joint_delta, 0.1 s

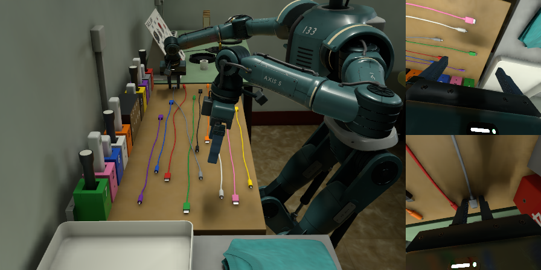R joints 69 64 -81 62 66 -78 97, 482 -599 15, -2 -34 -94, 100 -9 1, 26. L joints 85 74 -74 117 87 -90 34, 428 328 180, 21 -3 -98, 14 99 0, 110. Torso joints 317. Base. Camera 541 1215 638, -9 -90 -43, -99 11 -2

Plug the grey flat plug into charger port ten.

R496497500494501506498500 L500498500499500499501500 B500500500
